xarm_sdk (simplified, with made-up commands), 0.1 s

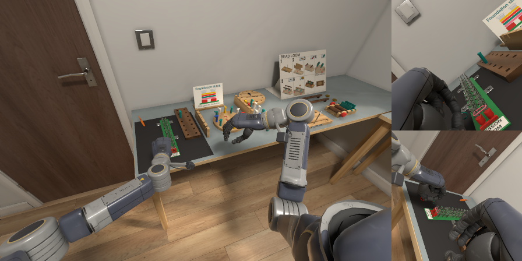R 494 -293 172, 22 27 -94, 60 72 35, 14, tips 15 32 124, 21 62 126, 3 62 125, -13 62 122, -27 64 110. L 636 -68 52, 59 -11 -80, -79 16 -60, 0, tips 18 -39 106, 19 -49 108, 6 -45 63, -10 -42 56, -22 -42 51. Base. Camera 114 -28 597, 72 -24 -65, -32 -95 0
right.set_servo_cartesian([493.6, -292.9, 171.9, 159.8, -0.1, 140.1])
right.set_gripper_position(127)
right.move_thumb(15.3, 32.2, 124.2)
right.move_index(21.3, 61.5, 125.6)
right.move_middle(3.4, 61.5, 125.0)
right.move_ring(-12.6, 61.9, 121.8)
right.move_little(-27.1, 63.7, 109.5)
left.set_servo_cartesian([635.8, -67.8, 51.6, -143.3, 0.5, -101.0])
left.set_gripper_position(0)
left.move_thumb(18.0, -39.2, 106.5)
left.move_index(19.4, -49.4, 107.5)
left.move_middle(6.3, -45.0, 62.5)
left.move_ring(-10.4, -42.4, 55.8)
left.move_little(-21.9, -41.9, 50.9)
base.move(0.0, 0.0, 0.0)

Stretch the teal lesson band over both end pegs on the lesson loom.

right.set_servo_cartesian([493.4, -292.8, 172.0, 159.8, -0.1, 140.1])
right.move_thumb(15.2, 32.7, 124.3)
right.move_index(21.2, 61.1, 125.5)
right.move_middle(3.4, 61.1, 125.0)
right.move_ring(-12.6, 62.0, 121.8)
right.move_little(-27.1, 63.2, 109.5)
left.set_servo_cartesian([653.8, -90.0, 50.8, -148.6, 0.3, -104.0])
left.move_thumb(18.2, -45.3, 102.8)
left.move_index(20.5, -43.5, 104.0)
left.move_middle(6.3, -44.8, 63.2)
left.move_ring(-10.7, -42.7, 55.4)
left.move_little(-21.4, -41.6, 51.1)
base.move(0.1, -0.1, 0.0)
